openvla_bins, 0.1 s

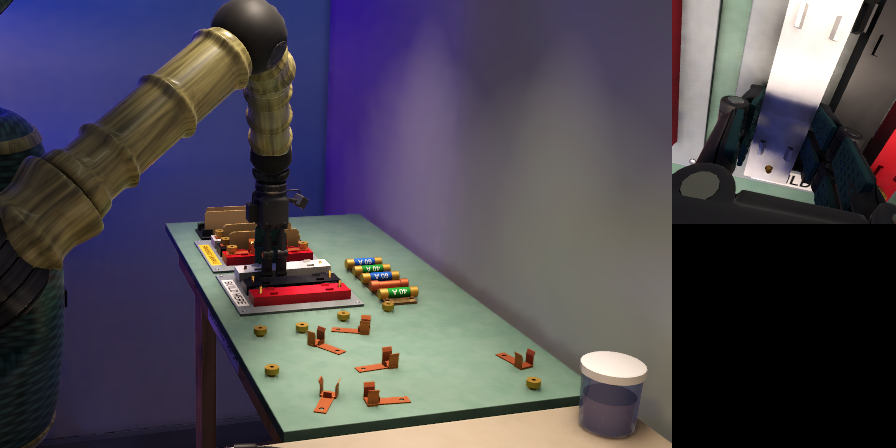R -135 82 1922, -2 97 26, 31 25 -92, 46. Base. Camera 621, 3 -97 -26

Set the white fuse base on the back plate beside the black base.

128 130 128 128 128 128 91 128 128 128
